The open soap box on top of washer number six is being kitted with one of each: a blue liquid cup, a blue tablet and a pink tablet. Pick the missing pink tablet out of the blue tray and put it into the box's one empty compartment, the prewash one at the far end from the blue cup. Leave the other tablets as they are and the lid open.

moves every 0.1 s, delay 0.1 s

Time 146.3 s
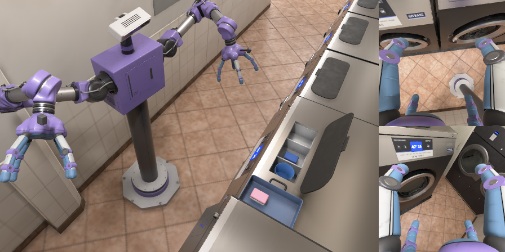C548 R395670354506553415405530512195t500390679i609500679m500609679r391500679 L573738564530592475503473404195t500610679i610500679m500390679r390500679

hold
Lt500491504i495500502m500505502r505500502
Lt500455512i483498507m500517507r517499507
Lt500417508i445496512m499555512r555498512
Lt500391488i433495509m499567510r567497510
Lt500406472i436497503m499565503r565497503
Lt500444474i463498498m500537499r537498499
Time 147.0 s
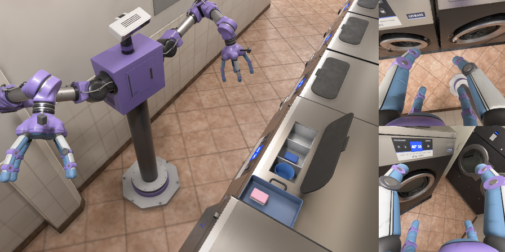C548 R395670354506553415405530512195t500390679i609500679m500609679r391500679 L573738564530592475503473404111t500550691i580497689m500420689r420499689

Lt500478486i484499499m500516498r516499498
Lt500489491
Rt500501500i498500500m500498500r496500498 Lt500494495i499500500
Rt500506501i491500502m500491502r485500493 Lt500495496
Rt500531508i480500505m500480505r484500492
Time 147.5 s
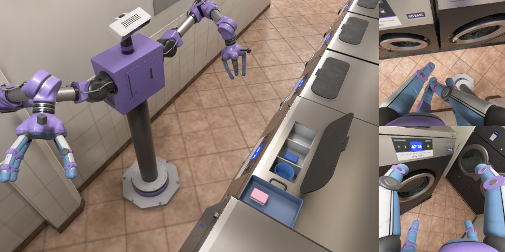C548 R395670354506552415405530512195t500391679i609500679m500609679r390500679 L573738564530592475503473404000t500475663i532495690m499466690r468496690

Rt500531508i480500505m500480505r484500492
Rt500531506i480500504m500480504r487500492 Lt500498498
Rt500527502i480500503m500480503r488500492
Rt500520500i480500501m500480501r490500492 Lt500497497
Rt500515498i480500500m500480500r492500493 Lt500496496
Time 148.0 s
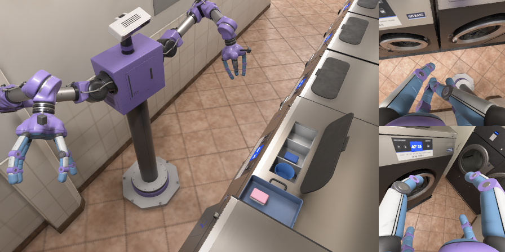C548 R395670354506552415405530512133t500430688i583500685m500583685r368500667 L573738564530592475503473404000t500475663i532495689m499465690r468496690

Rt500509497i480500499m500480499 Lt500497497
Rt500509497i480500498m500480498 Lt500498498
Rt500510496i481500497m500481497 Lt500495496
Rt500511495i481500496m500481496
Rt500510495i481500495m500483495 Lt500498498
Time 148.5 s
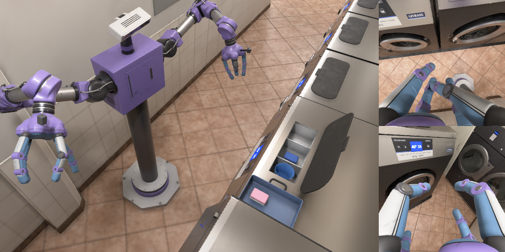C548 R395670354506552415405530512087t500449684i555500684m500555684r361500661 L573738564530592475503473404000t500475662i532495689m499465690r468496690

Rt500506497i482500494 Lt500497498i503502500
Ri482500493m500493498 Li508505501
Ri483500492
Ri483500492 Li508503500
Ri484500491 Li508501500
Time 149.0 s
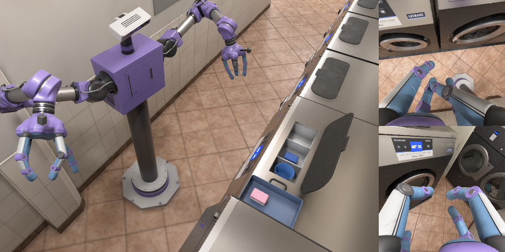C548 R395670354506552415405530512055t500460679i525500675m500535679r361500661 L573738564530592475503473404000t500474662i537499690m499465690r468496690

Ri485500490 Li508501500
Ri485500489 Li508501500
Ri486500489 Li508500499
Ri487500488 Li508500499
Ri487500487 Li508500499
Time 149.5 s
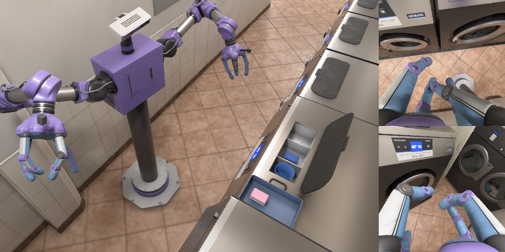C548 R395670354506552415405530512055t500460679i504500662m500535679r361500661 L573738564530592475503473404000t500474662i547500690m499465690r468496690

Ri488500487 Li508500499
Ri489500486 Li505500498
Ri490500486 Li502500498
Ri493500489 Li499500499
R503502499501499499500i494500489 L502501499499500501500i496500498
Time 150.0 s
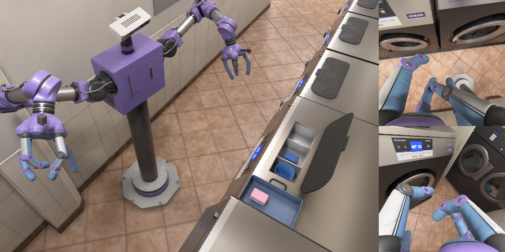C548 R395670354506552415405530512055t500460679i485500640m500535679r361500661 L573738564530592475503473404000t500474662i556500687m499465690r468496690

R508506496502497497500i494500489 L506502497497499504500i495500498
R516512493504495493500i495500489 L512504495494498507500
R523518489506492490500i495500489 L518505492491498511500i496500498
R529522487508490488500i496500490 L521507490488498513500i496500498
R531524485509490486500i498500491 L522508489487497513500i496500498
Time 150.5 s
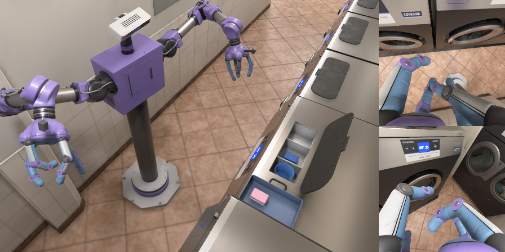C548 R401674352516556419408538508055t500460679i476500624m500535679r361500661 L578740561521592468508465407000t500474662i550500685m499465690r468496690

R532523486509490486500i499500493 L520509488486496513500i495500498
R533524486508489486500i500500495 L519509488486495512500i496500498
R533524487508489485500 L518509487486495512500i496500498
R533524487508490485500 L517510485486495512500i496500498
R532524488508490485500 L515510485486495512500i496500498
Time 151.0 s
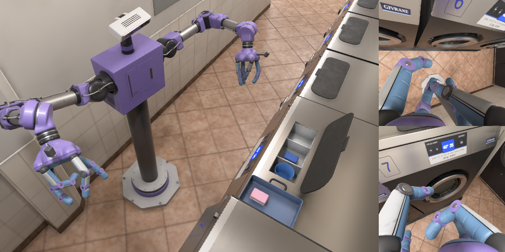C548 R417686345542560432418557500055t500460679i474500614m500535679r361500661 L587744555505585448523449417000t500474662i544500682m499465690r468496690

R531525489508490485500 L514511485486495511500i497500498
R532526488508491485500 L512512483486495511500
R531526489507492485500 L510512483486494511500
R530523492507492485500 L509512485486494510500
R528521494506493486500 L509511486487494509500
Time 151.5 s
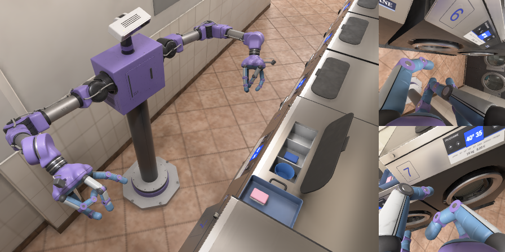C548 R437701340570552452439579497055t500460679i474500613m500535679r361500661 L594750546492567426544436437000t500474662i540500679m499465690r468496690

R525520494505495487500 L507510487488494508500
R523520496505496486500 L506510488489494508500
R522521496506496485500 L505511487488493508500
R522522497505496485500 L504511486487493509500
R521523499505496484500 L503511487488492509500
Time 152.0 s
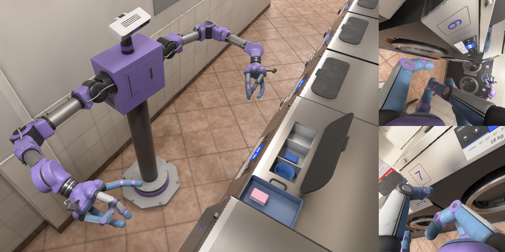C548 R451711337586537465462592502055t500460679i474500613m500535679r361500661 L597755538491548413561433458000t500474662i540500679m499465690r468496690

R523523501505497483500 L503510486487492509500
R525523504506498482500 L502510486487491509500
R527523508506499482500 L501508485486490510500
R526522511506500482500 L500507485487490510500
R526520515507501482500 L499506485487490510500
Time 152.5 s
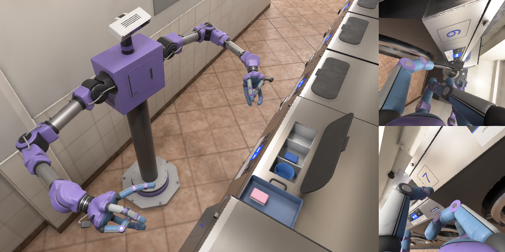C548 R464722339595511472491599511055t500460679i474500613m500535679r361500661 L598759531499525403577439484000t500474662i540500679m499465690r468496690

R526518518508502482500 L498504485487489510500
R525516520508504483500 L495502486488488510500
R523515522509506484500 L494501487489488510500
R523513523510507485500 L494500488489488510500
R521511524511508486500 L493498488490488511500
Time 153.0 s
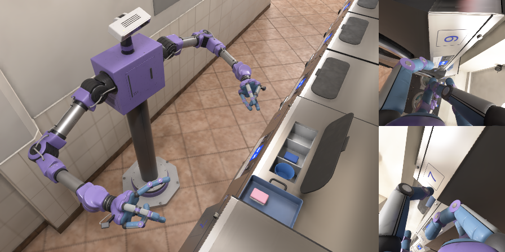C548 R477731348593486466523594524055t500460679i474500613m500535679r361500661 L597760523516504401588453513000t500474662i540500679m499465690r468496690

R520507524512509488500 L492499489492487512500
R520505525513510490500 L492498490494487513500
R521501525513510492500 L493499491496488514500
R521498526514509494500 L493498492497488515500
R521494527515508496500 L493499493498489516500
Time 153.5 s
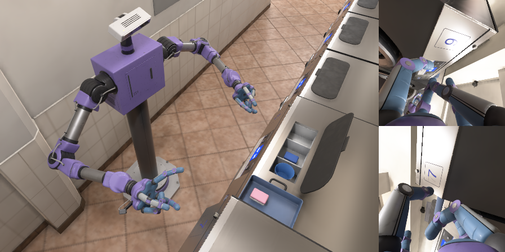C548 R487734359583477449546581536055t500460679i474500613m500535679r361500661 L594759518536497407590475536000t500474662i540500679m499465690r468496690

R522490527515506498500 L493499493500490517500
R523488527514504500500 L495498493501491517500
R522486526514502501500 L496496492502493517500
R523484525514500501500 L498494492503495518500
R524482524514499502500 L499492491503497518500
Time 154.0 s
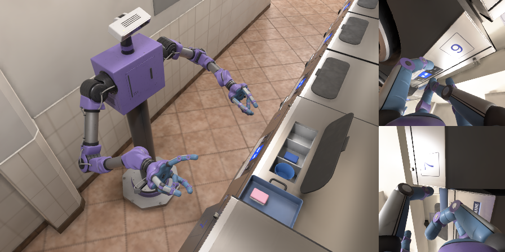C548 R499729374575490434554566552055t500460679i474500613m500535679r361500661 L592759514553511416584504554000t500474662i540500679m499465690r468496690

R525482521515499503500 L499490489503498518500
R527482518516499504500 L499487487503500518500
R529482516516499505500 L500485485503502518500
R532482514517498506500 L500483484503504518500
R534483511517498506500 L500482482502505517500
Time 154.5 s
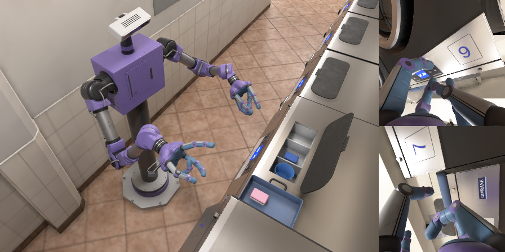C548 R513720385576511436551552569055t500460679i474500613m500535679r361500661 L591753508548532418578528557000t500474662i540500679m499465690r468496690

R533485508516499506500 L500482482502505516500
R527488506513499506500 L501486485502504513500
R519492503509499505500 L501490490502503509500
R510496501505500503500 L500494494501502505500
R504498501502500501500
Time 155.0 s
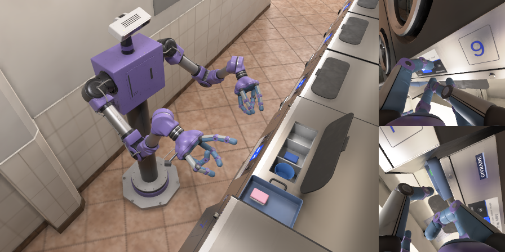C548 R528714389575534443544538581055t500460679i474500613m500535679r361500661 L590746500532545416572546552000t500474662i540500679m499465690r468496690

R501500500
hold
hold
R507498496502500501500 L502498495500501503500
R516496490506501503500 L503495489500502506500
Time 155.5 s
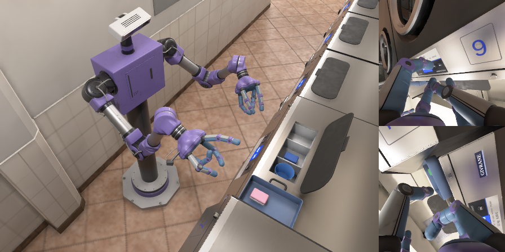C548 R529714389574536444544537582055t500460679i474500613m500535679r361500661 L590745499530546416572547552000t500474662i540500679m499465690r468496690

R527494484509501505500 L504491482501504510500
R533492482511501506500 L505488478501505512500
R534490481512502506500 L505485475501506513500
R533491482512502506500 L504485475501506514500
R530491485511501505500 L503484475501506514500
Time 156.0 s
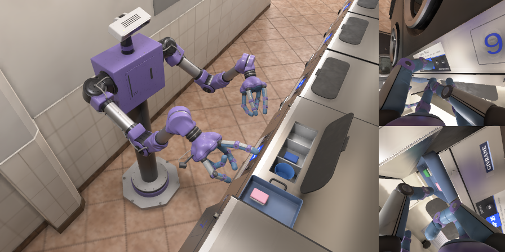C548 R543711382569551449543527586055t500460679i474500613m500535679r361500661 L592741490515551415566559547000t500474662i540500679m499465690r468496690

R527491487511501505500 L503484474502506513500
R523492489511502504500 L502484474502506513500
R520494491511502503500 L501484475502505513500
R517499492511502503500 L500483476502505513500
R514503491511502503500 L499483476502505514500
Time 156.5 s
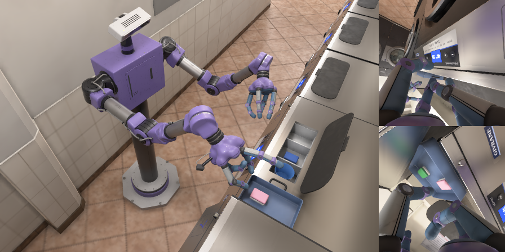C548 R556708375562567460544512589055t500460679i474500613m500535679r361500661 L592732476492554416554573542000t500474662i540500679m499465690r468496690

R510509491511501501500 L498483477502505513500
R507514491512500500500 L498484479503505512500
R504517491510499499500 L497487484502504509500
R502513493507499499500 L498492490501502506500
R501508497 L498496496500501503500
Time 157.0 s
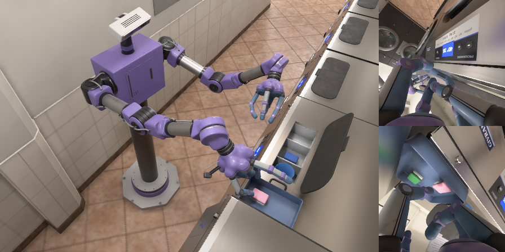C548 R561713371560576474545495589055t500460679i474500613m500535679r361500661 L591724465472554421541582541000t500474662i540500679m499465690r468496690

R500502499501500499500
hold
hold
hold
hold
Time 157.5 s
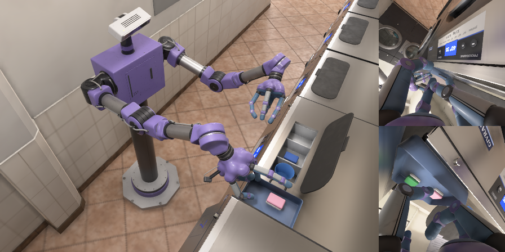C548 R562715371561576477544492589055t500460679i474500613m500535679r361500661 L590723464470553421539583541000t500474662i540500679m499465690r468496690

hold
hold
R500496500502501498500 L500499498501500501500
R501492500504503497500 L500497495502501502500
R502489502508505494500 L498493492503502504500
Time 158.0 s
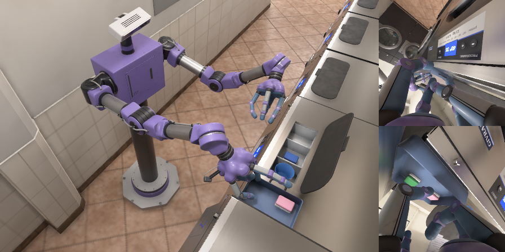C548 R562715371561576477544491589055t500460679i474500613m500535679r361500661 L590723464470553421539583541000t500474662i540500679m499465690r468496690

R504488505511507492500 L496491490503502506500
R507490506513508491500 L495490488503502507500
R509492509514508491500 L495490488503503507500
R510495511515508492500 L495489489503503507500
R511496512515508493500 L494489490502503507500
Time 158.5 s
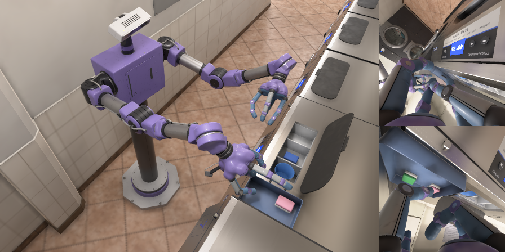C548 R565709374569571484552467578055t500460679i474500613m500535679r361500661 L588719459461554426532584544000t500474662i540500679m499465690r468496690

R512496513515507493500 L493490491502502507500
R512495513515507492500 L494490492501502508500
R513494513515507492500 L494490493500502508500
R514493513515507493500 L494491494500502508500
R514491514515506493500 L494491494500502508500
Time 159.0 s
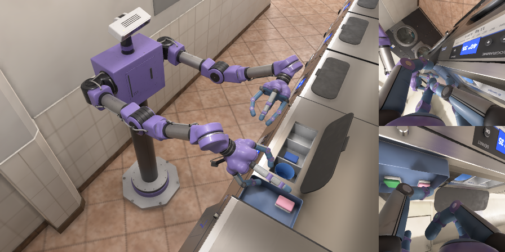C548 R571706380576564492556440558055t500460679i474500613m500535679r361500661 L584713454450549429522587545000t500474662i540500679m499465690r468496690

R514491513516506493500 L494492494499502508500
R515493512516507493500 L495493495499501507500
R516493512516507493500 L497495497499501505500
R516496512516506493500 L498497499
R516499510516506493500
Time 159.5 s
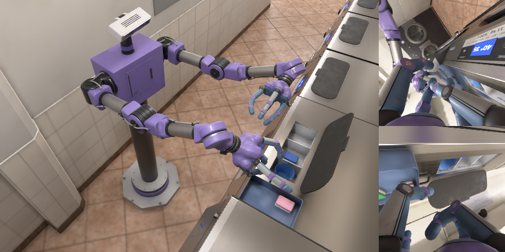C548 R578702387583556499553422533055t500460679i474500613m500535679r361500661 L581709452442542430512589544000t500474662i540500679m499465690r468496690

R516503508516506493500
R516505507516506493500
R515506505516506493500
R515508504516506494500
R514511502516505494500
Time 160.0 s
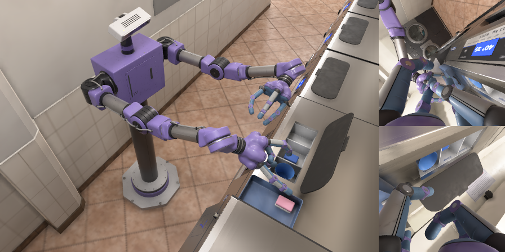C548 R588703392590544504544410499055t500460679i474500613m500535679r361500661 L581709451441541430511589543000t500474662i540500679m499465690r468496690

R513512501516505493500
R509514499515505494500
R506515498513504495500
R503513498508502497500
R501513499
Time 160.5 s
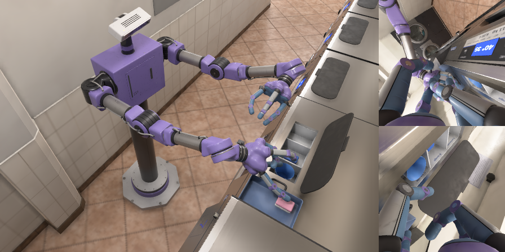C548 R594709393594533507533411470055t500460679i474500613m500535679r361500661 L581709451441541430511589543000t500474662i540500679m499465690r468496690

R498511500
R496509501499499501500
R492508501499498503500r497497498
R489506501499498504500r496493498
R488505501500498504500r496492498
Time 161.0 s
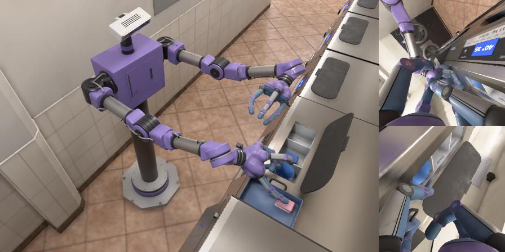C548 R592713393594533508534411471055t500460679i474500613m500535679r362504661 L581709451441541430511589543000t500474662i540500679m499465690r468496690

R490505501501499503500r496492497
Rr497492498
R498504499502500502500r500492499
Rr502492501
hold
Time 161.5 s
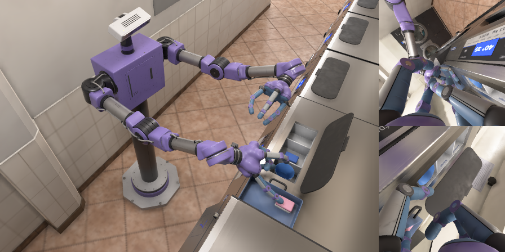C548 R589714394593537509538411474055t500460679i474500613m500535679r359501660 L581709452441541430511589543000t500474662i540500679m499465690r468496690

Rr503493501
Rr503493501
Rr503494501
Rr501495500
R501503501504501499500r498496499
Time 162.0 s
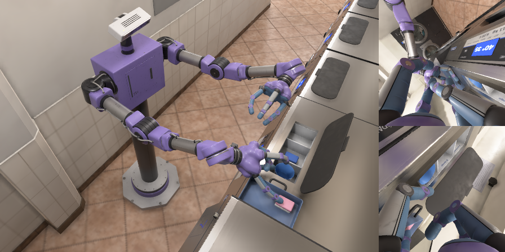C548 R588714393592538508539411475055t500460679i474500613m500535679r362499662 L581709451441541430512589543000t500474662i540500679m499465690r468496690

R503498500506502498500r496496498
R505492498508503496500r496497498
R508486495510506492500r496498497
R510482493511508490500r498501498
R512480493511509489500r501503500
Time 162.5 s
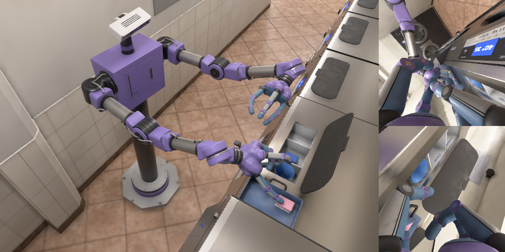C548 R591709392596529506529412464055t500460679i474500613m500535679r358497659 L581709451441541430511589543000t500474662i540500679m499465690r468496690

R513481492511509488500r502503501
R515486490511509488500
R515488489511509489500
R515487489510509489500
R515487489510509488500
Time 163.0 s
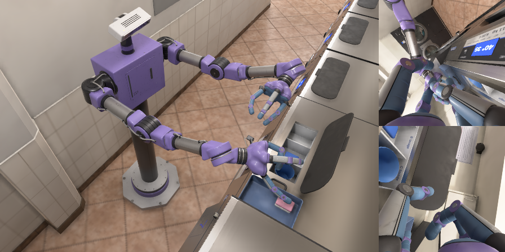C548 R598700386599510494505418444055t500460679i474500613m500535679r361500661 L581709451441541430511589543000t500474662i540500679m499465690r468496690

R514489488510509488500
R512493488509509489500
R510496489508509489500
R508502491507507492500
R505507495504504496500
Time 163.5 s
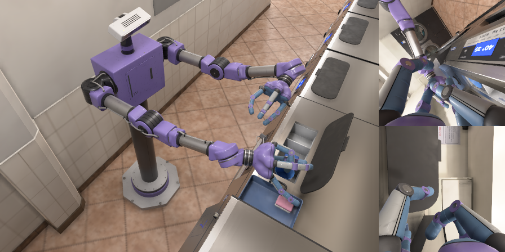C548 R605696380597492479480430432055t500460679i474500613m500535679r361500661 L581709451441541430511589543000t500474662i540500679m499465690r468496690

R501509498502502499500
R501512499501500501500
R501511501499499503500r497498498
R501513505496498508500r494495497
R500515508494497513500r494493496
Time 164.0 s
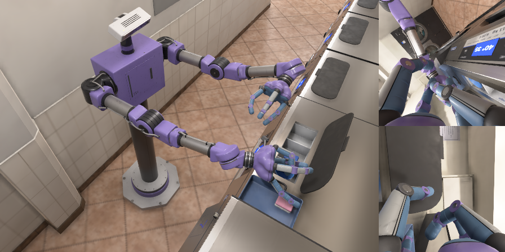C548 R605699380597493478479430432055t500460679i474500613m500535679r365503664 L581709452441541430511589543000t500474662i540500679m499465690r468496690

R499515508493496515500r491492494
R499515507494496515500r491492493
R499514505495497512500r492492493
R498512503498499509500r493492494
R499510501500500505500r495493495
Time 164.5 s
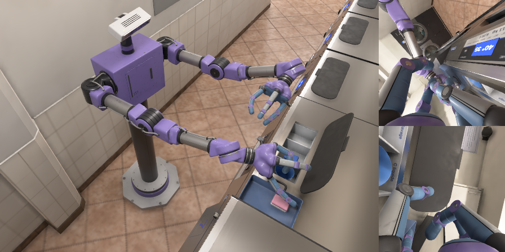C548 R605704384598512483500418443055t500460679i474500613m500535679r365500665 L581709452441541430511589543000t500474662i540500679m499465690r468496690

Rr494493495
R500506499503500501500r493494494
Rr492495494
hold
Rr493496495
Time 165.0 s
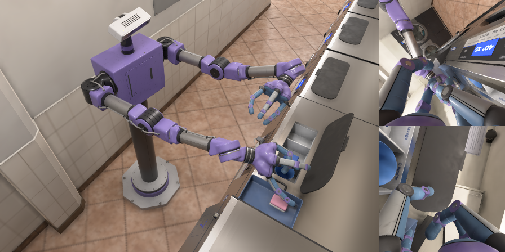C548 R605705384598514484503417444055t500460679i474500613m500535679r366499664 L581709452441541430511589543000t500474662i540500679m499465690r468496690

R500507499503500501500r493497495
R500508501501500504500
R498510503499499507500
R495512505496498511500r492496495
R490513506496496513500r493495495
R483512507497495513500r493495495
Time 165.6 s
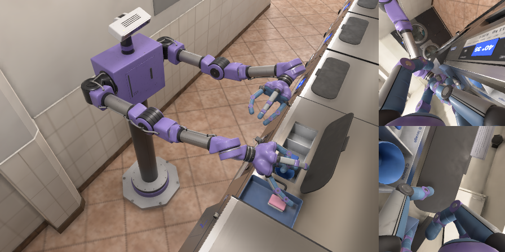C548 R604707385597520485509415448055t500460679i474500613m500535679r364501664 L581709452441541430511589543000t500474662i540500679m499465690r468496690

R476511506497495512500
R473511506497495512500r498496498
R474511506498495511500r500497500
R476510505498496510500r502498501
R480508504499496509500r503500501
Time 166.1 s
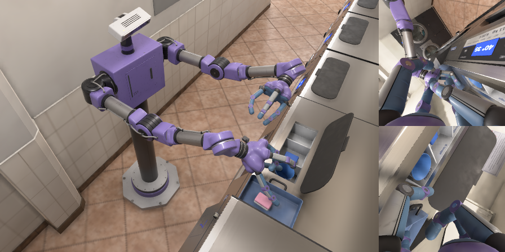C548 R593712389591540490532415458055t500460679i474500613m500535679r359498661 L581709451441541430511589543000t500474662i540500679m499465690r468496690

R486504503500497507500r502501501
R492497501500498505500r501501500
R497489500r499501499
R498484499499499501500r497501498
R496483499494497503500r497500498
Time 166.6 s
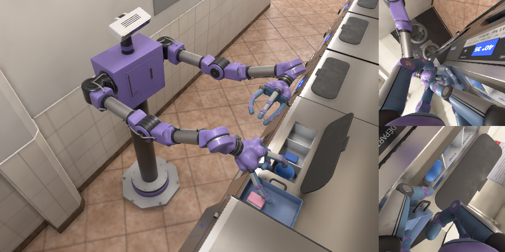C548 R586713391586550493545419463055t500460679i474500613m500535679r363500662 L581709451441541430511589543000t500474662i540500679m499465690r468496690

R493485498489494505500
R492486498486493506500
R491488497485493507500
R491490496485492507500
R491491496485492507500
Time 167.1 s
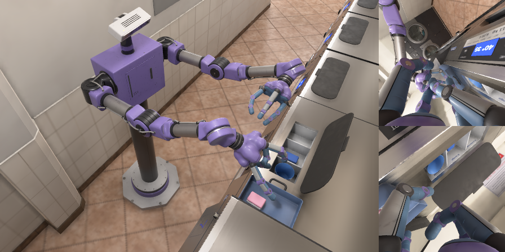C548 R582706390582556491554418484055t500460679i474500613m500535679r361500661 L581709451441541430511589543000t500474662i540500679m499465690r468496690

R491495494485492507500
R491497494485492507500
R490499492485492507500
R490501491485492507500
R490504490486491508500
